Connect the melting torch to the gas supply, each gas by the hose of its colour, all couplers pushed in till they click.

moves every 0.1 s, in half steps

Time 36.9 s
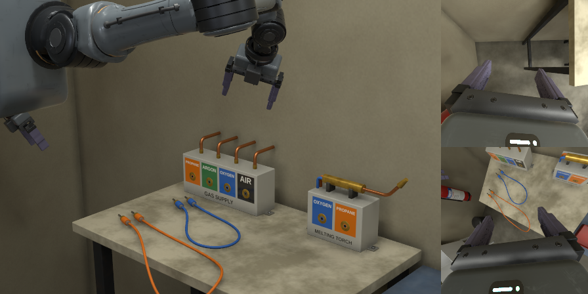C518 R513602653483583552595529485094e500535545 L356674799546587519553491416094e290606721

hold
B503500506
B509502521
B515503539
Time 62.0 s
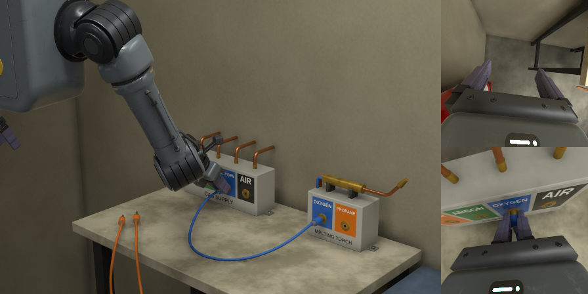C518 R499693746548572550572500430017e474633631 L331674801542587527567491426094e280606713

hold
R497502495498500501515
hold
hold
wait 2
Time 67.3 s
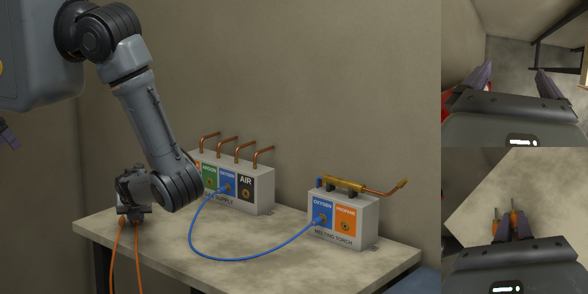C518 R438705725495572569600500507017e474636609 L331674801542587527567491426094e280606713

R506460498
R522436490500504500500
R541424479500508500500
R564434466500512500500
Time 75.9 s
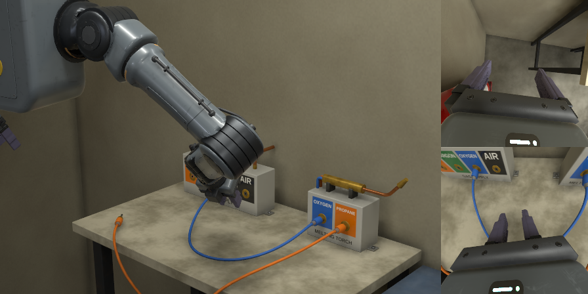C518 R501680691530572562590500457032e503605574 L331674801542587527567491426094e280606713

R400500534500484500500
R400500534500486500500e460552520
R399500532500486500500
R399502532500486500500
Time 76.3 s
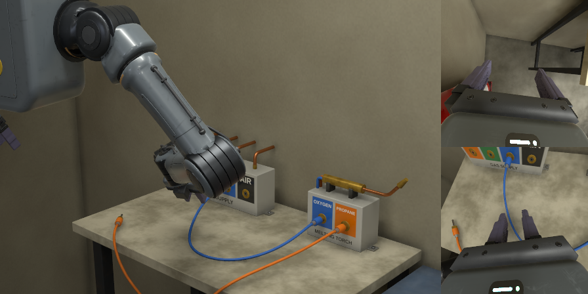C518 R481680698523572565594500466032e495616579 L331674801542587527567491426094e280606713

R400500534501486502500
R400500534501484502500
R399500532502484499500
R399502532502486499500
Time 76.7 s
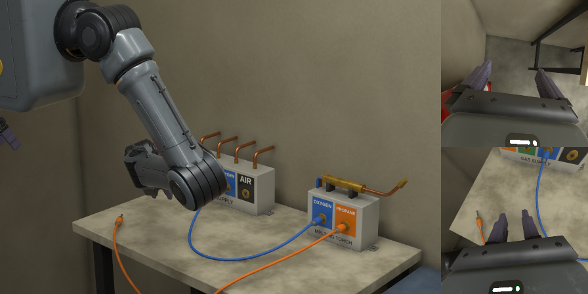C518 R456680706515572568598500479032e486626587 L331674801542587527567491426094e280606713

R400510534500486500500
R400516534500486500500e472530562
R405524531500486500500e495518575
R415530528500486500500e504510577
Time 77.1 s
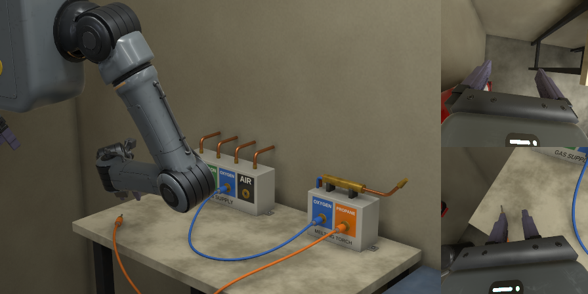C518 R434684713508572569599500490032e480633601 L331674801542587527567491426094e280606713

R434528520500490500500e495508557
R456522513500492500500
R476512504
hold
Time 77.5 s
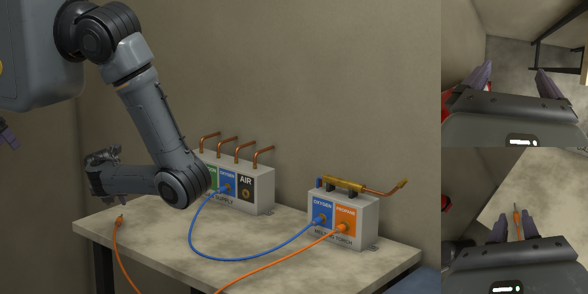C518 R426688716504572570600499494032e478635610 L331674801542587527567491426094e280606713

hold
hold
hold
R501516504
R501532512
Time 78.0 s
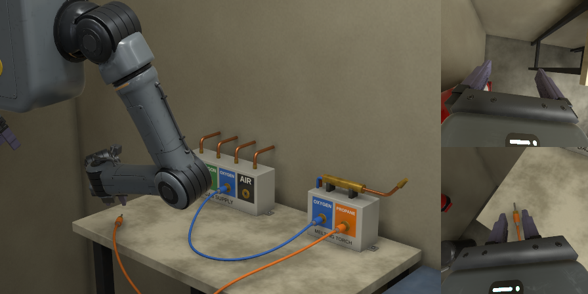C518 R426689716504572569600500494032e478635610 L331674801542587527567491426094e280606713

R500542514
R500546514
R502544513
R501540512
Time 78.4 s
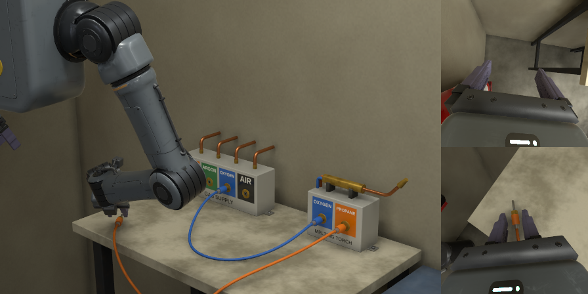C518 R426698719504572569600499494032e474636612 L331674801542587527567491426094e280606713

R500536510
R500530507
R501516504
R501506502498502501500
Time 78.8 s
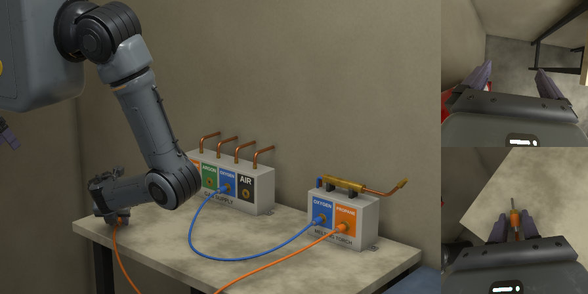C518 R426705721504572570600500494032e472637614 L331674801542587527567491426094e280606713

hold
R501504502500500500468
hold
hold
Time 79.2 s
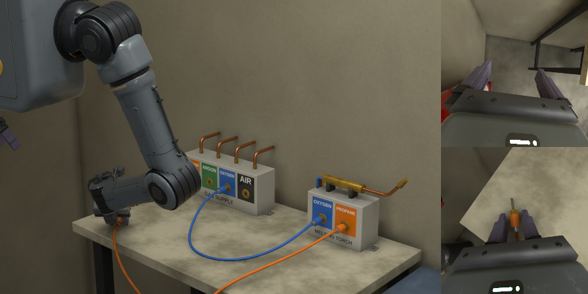C518 R426705721504572569600500494032e472637614 L331674801542587527567491426094e280606713

hold
hold
hold
hold
hold
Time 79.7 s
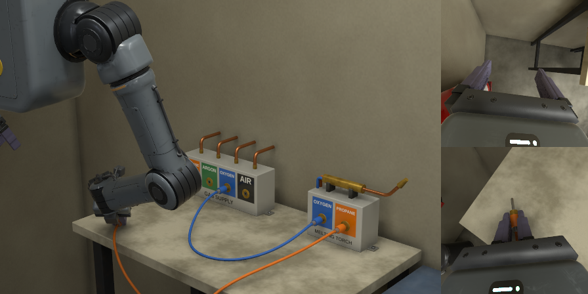C518 R426705721504572569600500494017e472637614 L331674801542587527567491426094e280606713

R498486501
R502468503
R512452514500504500500
R522450526500510500500
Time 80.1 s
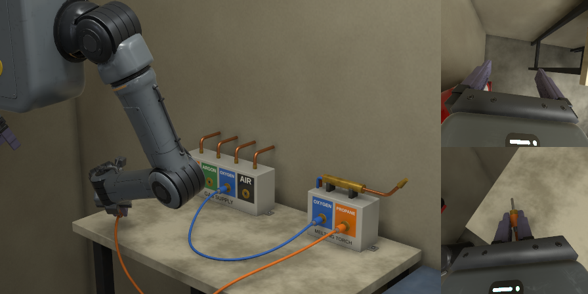C518 R428698723506572569600500492017e474636614 L331674801542587527567491426094e280606713

R536462543500518500500
R551480557500528500500e479506536
R558490565500532500500e470506545
R558494565500534500500e471502553
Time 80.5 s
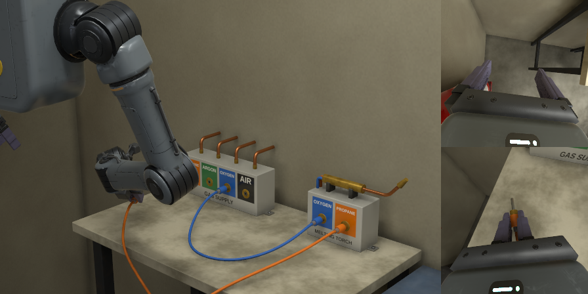C518 R439694736520572566596500471017e471637621 L331674801542587527567491426094e280606713

R561494565500534500500e471498561
R561494565500534500500e470496563
R559494562502534499500e470492566
R557496560501532497500
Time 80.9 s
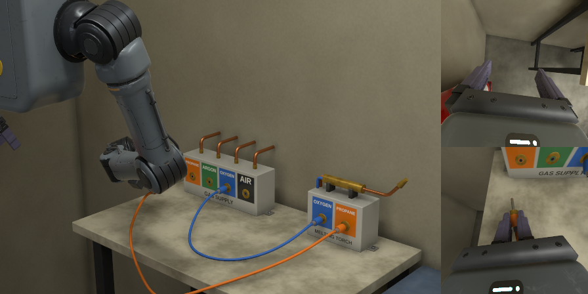C518 R453693750537572559585500447017e464636635 L331674801542587527567491426094e280606713

R555498557499530498500
R551500550500528500500
R539502539500522500500
R528502527500516500500
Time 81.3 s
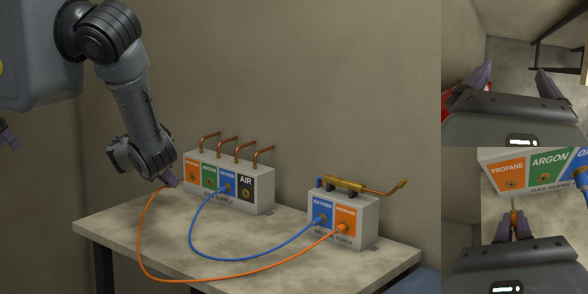C518 R463693760547572551573500432017e458632649 L331674801542587527567491426094e280606713

R515502512
R504500502
hold
hold
hold
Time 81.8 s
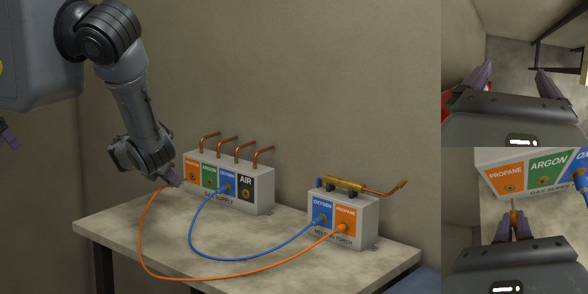C518 R464693761548572550572500430017e457631651 L331674801542587527567491426094e280606713

R509498510
R518498519
R520498523
R518498519
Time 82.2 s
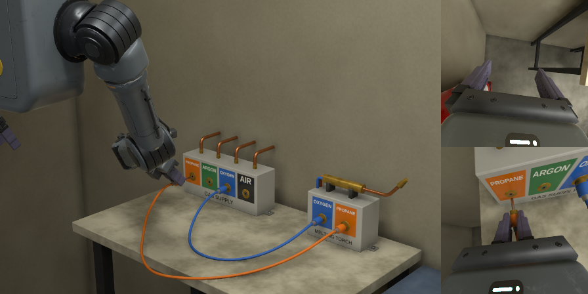C518 R467693764548572550572500430017e457629654 L331674801542587527567491426094e280606713

R518498519
R519500521
R525496522503502498500
R527492523506502498500
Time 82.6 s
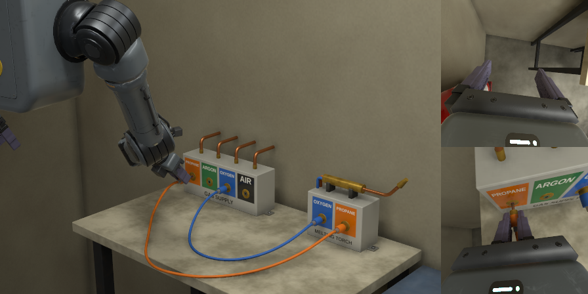C518 R471693768549572550572500430017e457627657 L331674801542587527567491426094e280606713

R532490526506502498500
R537488530507502496500
R545486537
R547484538508502494500
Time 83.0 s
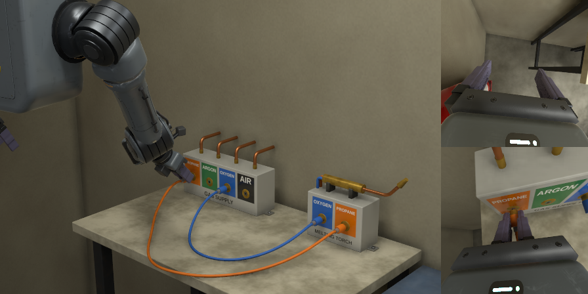C518 R473693771548572550572501430017e457625660 L330675800541587526567491426094e280606713

R541484532
hold
hold
hold
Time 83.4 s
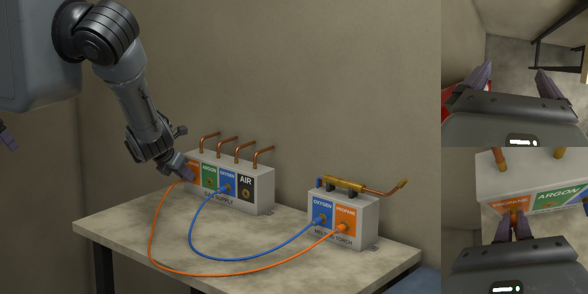C518 R473693771548572550572501431017e457625660 L330675800541587526567491426094e280606713

hold
R525490519507502496500
R513494508502502496500e490502500
R504498502501502497500
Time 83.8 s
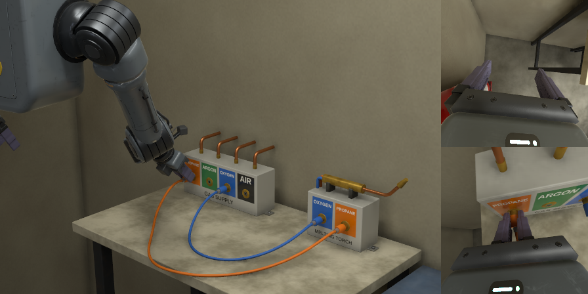C518 R473693771548572550572500431017e457626660 L331674801542587527567491426094e280606713

R498500497499502498500
hold
R498502497
R498502497500500500500
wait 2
R497502495500500500515
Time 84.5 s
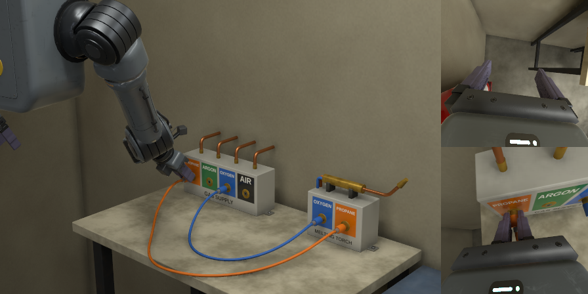C518 R473693771548572550572500431017e456626660 L331674801542587527567491426094e280606713

hold
hold
hold
R498500497
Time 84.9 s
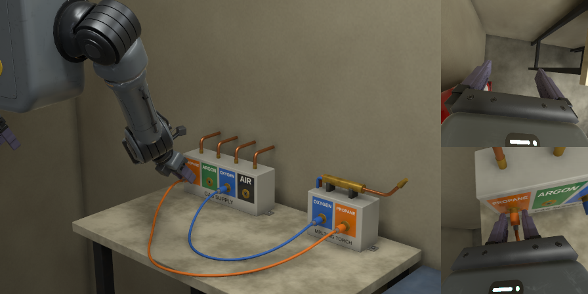C518 R473693770548572550572500431032e456626659 L331674801542587527567491426094e280606713

hold
hold
hold
R493486493
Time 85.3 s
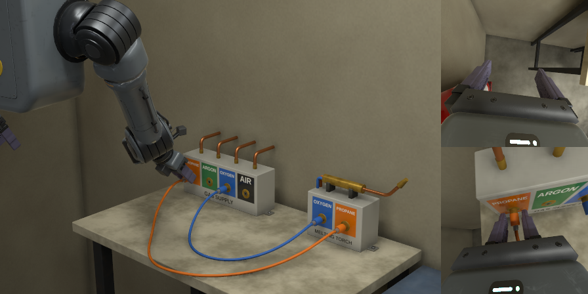C518 R473693770548572550572500431032e456626659 L331674801542587527567491426094e280606713

R485468486
R476450475
R469434468
R464424464
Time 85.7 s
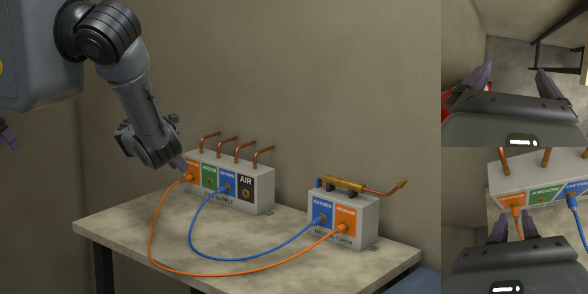C518 R467680764548572550572500431032e461629653 L331674801542587527567491426094e280606713

R463422463
R464424464
R467430465
R474444472
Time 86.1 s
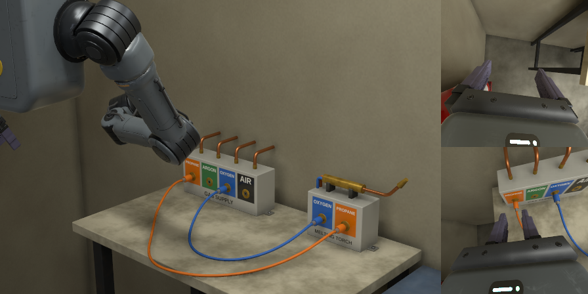C518 R459664756548572550572500431032e471626653 L331674801542587527567491426094e280606713

R482462481
R490480492
hold
hold
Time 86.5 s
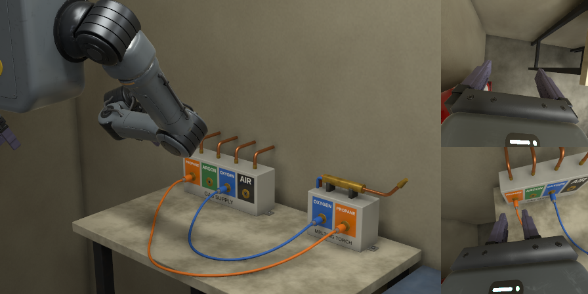C518 R457660754548572550572500431032e475622656 L331674801542587527567491426094e280606713

hold
hold
R500500500
hold
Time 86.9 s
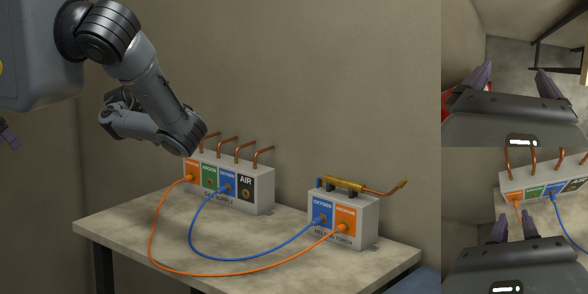C518 R457660754548572550572500431032e475622656 L331674801542587527567491426094e280606713

hold
hold
hold
hold
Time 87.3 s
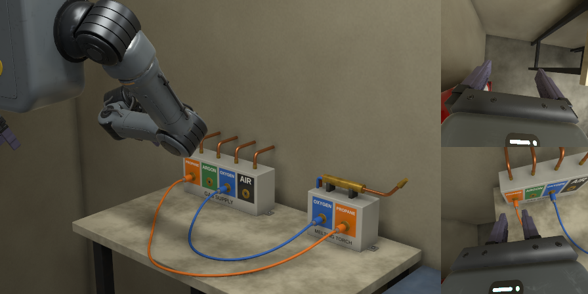C518 R457660754548572550572500431032e475622656 L331674801542587527567491426094e280606713

done
